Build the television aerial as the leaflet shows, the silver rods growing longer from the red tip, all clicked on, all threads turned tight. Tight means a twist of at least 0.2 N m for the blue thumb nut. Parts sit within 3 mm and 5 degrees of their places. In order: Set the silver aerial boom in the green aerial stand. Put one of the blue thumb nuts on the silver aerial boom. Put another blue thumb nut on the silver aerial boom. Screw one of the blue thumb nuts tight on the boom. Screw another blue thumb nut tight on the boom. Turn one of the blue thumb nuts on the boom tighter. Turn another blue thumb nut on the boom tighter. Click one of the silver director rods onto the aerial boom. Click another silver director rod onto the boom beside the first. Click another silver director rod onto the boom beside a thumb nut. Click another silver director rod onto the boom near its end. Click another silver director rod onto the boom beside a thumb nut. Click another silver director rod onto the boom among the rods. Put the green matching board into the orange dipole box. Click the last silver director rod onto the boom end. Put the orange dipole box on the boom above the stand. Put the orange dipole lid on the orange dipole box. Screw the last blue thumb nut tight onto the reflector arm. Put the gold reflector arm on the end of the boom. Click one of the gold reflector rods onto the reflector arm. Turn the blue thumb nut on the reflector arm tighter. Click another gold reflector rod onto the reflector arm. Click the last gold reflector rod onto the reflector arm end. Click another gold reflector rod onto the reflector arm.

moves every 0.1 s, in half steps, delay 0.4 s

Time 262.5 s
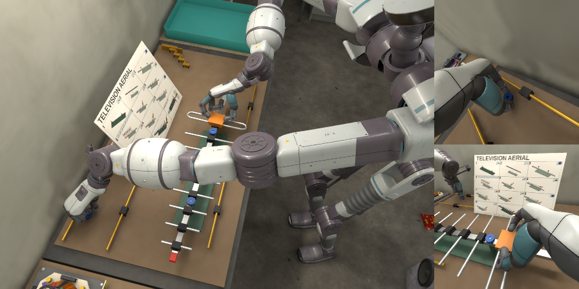C554 R510753466486585448403500525030t527524635i525593637m509556578e571675593 L403771373499600500568500573011t523464654i523423655m509444578e532686374

Rt499499503i499501503
R502500499t500497506i499503506
R502488503t499492512i498506512m500499504
R501472509t497490514i498508514m500498508
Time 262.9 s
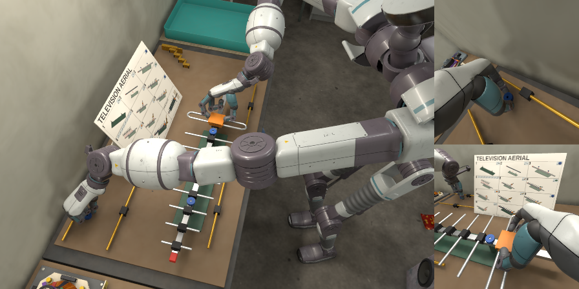C554 R509752466486585448403500525032t526523637i524595639m509556578e571674593 L402771373499600500568500573011t523464654i523423655m509444578e532686373

R492466514t498494509i499504509m500498509
R482468520504500500500t500499503i500501502m500500509
R461470528514500496500t499501500i500499499
R439470534524500493500t499499500m500501504e478464490
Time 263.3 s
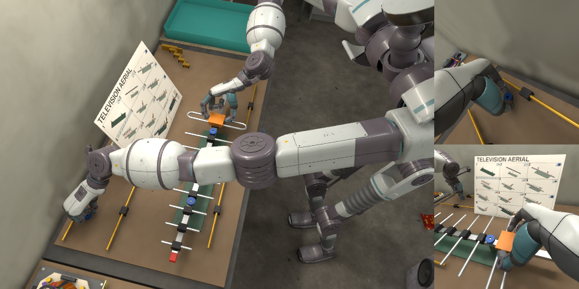C554 R510749467486585448403500525044t524515649i522603653m509555582e573673594 L402771373499600500568500573011t523464654i523423655m509444578e532686373

R426474537530500492500t498498500m500500502e463458480
R426480537531500493500
R442484539528500493500m500500501
R464488545526500494500 Lt501488497i502511497
